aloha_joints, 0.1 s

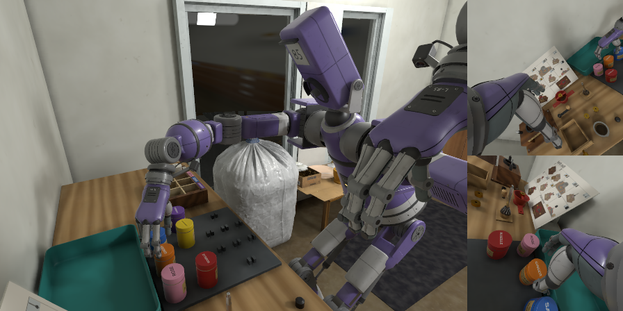R joints 127 6 -90 47 104 -58 -21, 676 65 107, 0 0 -100, 52 86 0, 64, tips 15 7 124, 24 86 125, 7 87 125, -10 40 66. L joints 125 73 -31 93 80 -115 13, 436 442 359, 0 0 -100, -100 0 0, 96, tips 15 12 123, 21 -106 124, 4 -106 125, -13 -107 122. Torso joints 309. Base. Camera 700 628 528, -34 -87 -36, -93 37 -3
[2.189, 1.269, -0.534, 1.620, 1.401, -2.008, 0.221, 1.00, 0.015, 0.012, 0.123, 0.021, -0.106, 0.124, 0.004, -0.106, 0.125, -0.013, -0.107, 0.122, 2.215, 0.110, -1.568, 0.822, 1.822, -1.004, -0.375, 0.67, 0.015, 0.007, 0.124, 0.024, 0.086, 0.125, 0.007, 0.087, 0.125, -0.010, 0.040, 0.066, 0.309, 0.000, 0.000, 0.000]

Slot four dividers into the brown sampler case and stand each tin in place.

[2.189, 1.269, -0.534, 1.620, 1.401, -2.009, 0.221, 1.00, 0.015, 0.012, 0.123, 0.021, -0.106, 0.124, 0.004, -0.106, 0.125, -0.013, -0.107, 0.122, 2.211, 0.113, -1.569, 0.826, 1.820, -1.000, -0.375, 0.67, 0.015, 0.007, 0.124, 0.024, 0.086, 0.125, 0.007, 0.087, 0.125, -0.010, 0.040, 0.066, 0.309, 0.000, 0.000, 0.000]
